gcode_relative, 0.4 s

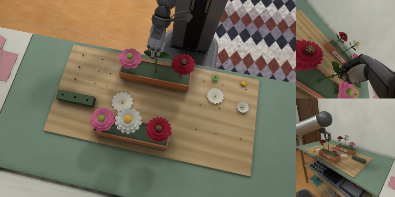R 426 -144 1006, 6 -4 -100, 99 -14 6, 4, tips 13 31 105, 20 46 105, 5 49 106, -8 36 48. Base. Camera 886 -65 1859, -31 -8 -95, -21 98 -1

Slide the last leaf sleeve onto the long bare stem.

G91 G1 X-0.6 Y-0.5 Z-22.8 A0.0 B0.0 C0.0 S0.0
M100 (thumb) 1.1 -1.3 0.3
M100 (middle) -0.2 -1.7 0.1
